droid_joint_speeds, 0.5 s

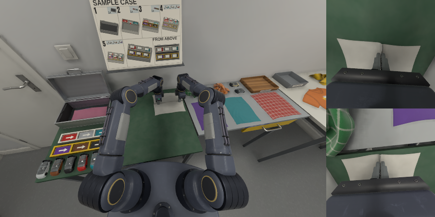R joints -2 75 10 38 -31 72 -83, 673 -139 13, 0 0 -100, -99 -16 0, 2. L joints -10 76 11 43 -32 69 -54, 645 41 13, 0 0 -100, 99 16 0, 2. Torso joints 499. Base. Head 0 52. Camera 48 0 706, 61 0 -79, 0 -100 0

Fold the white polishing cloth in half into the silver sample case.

[0.02, -0.25, -0.02, 0.46, -0.04, -0.35, 0.13, 0.99, -0.05, -0.20, -0.07, 0.38, -0.09, -0.29, 0.18, 1.00, 0.001, 0.000, 0.000, 0.000, 0.00, 0.00]
